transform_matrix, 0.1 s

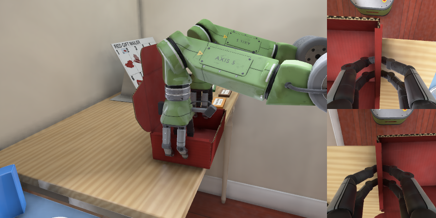R 559 -111 57, 0 -1 -100, -1 100 0, 2, tips 19 -12 145, 18 6 146, -18 7 145, -18 -12 147. L 558 118 36, -1 1 -100, -3 100 1, 3, tips 18 3 142, 18 -15 142, -18 -16 142, -18 3 143. Base. Camera 378 621 357, 37 -86 -35, -92 -39 -3
right matrix: -1.000 -0.013 -0.004 0.559 -0.013 1.000 -0.005 -0.111 0.004 -0.005 -1.000 0.057; gripper: 0.002; thumb: 0.019 -0.012 0.145; index: 0.018 0.006 0.146; middle: -0.018 0.007 0.145; ring: -0.018 -0.012 0.147
left matrix: -0.999 -0.032 -0.013 0.558 -0.032 0.999 0.009 0.118 0.013 0.009 -1.000 0.036; gripper: 0.003; thumb: 0.018 0.003 0.142; index: 0.018 -0.015 0.142; middle: -0.018 -0.016 0.142; ring: -0.018 0.003 0.143
base: 0.000 0.000 0.000

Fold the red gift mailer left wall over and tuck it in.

right matrix: -1.000 0.005 -0.006 0.593 0.005 1.000 0.004 -0.109 0.006 0.004 -1.000 0.058; gripper: 0.000; thumb: 0.019 0.020 0.125; index: 0.018 -0.035 0.113; middle: -0.018 -0.037 0.110; ring: -0.018 0.035 0.110
left matrix: -1.000 -0.014 -0.006 0.596 -0.014 1.000 0.000 0.115 0.006 0.000 -1.000 0.037; gripper: 0.000; thumb: 0.018 -0.020 0.127; index: 0.018 0.015 0.126; middle: -0.018 0.015 0.126; ring: -0.018 -0.032 0.115
